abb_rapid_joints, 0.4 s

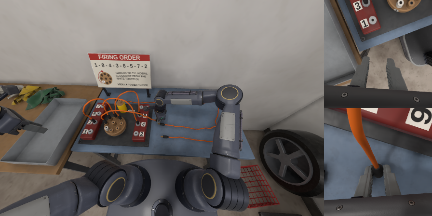R joints 4 68 52 93 -66 67 -38, 436 53 42, -5 12 -99, 93 38 -1, 17. L joints -20 -28 -47 95 -29 88 -57, 218 499 312, 18 -9 -98, -43 -90 0, 28. Torso joints 496. Base. Head 3 53. Camera 46 5 701, 60 3 -80, 5 -100 0
T_ROB_R: MoveAbsJ [3.9,68.5,51.7,92.8,-66.0,67.0,-38.1], vmax, fine, tool0;
T_ROB_R: g_MoveTo 17.4;
T_ROB_L: MoveAbsJ [-20.1,-28.3,-46.7,94.8,-28.8,87.8,-56.7], vmax, fine, tool0;
T_ROB_L: g_MoveTo 28.1;
Set_torso [495.5];
Set_base [0.0,0.0,0.0];
Set_head [2.8,52.8];

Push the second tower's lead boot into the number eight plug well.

T_ROB_R: MoveAbsJ [7.8,62.3,61.2,90.0,-56.4,70.6,-38.9], vmax, fine, tool0;
T_ROB_R: g_MoveTo 0.3;
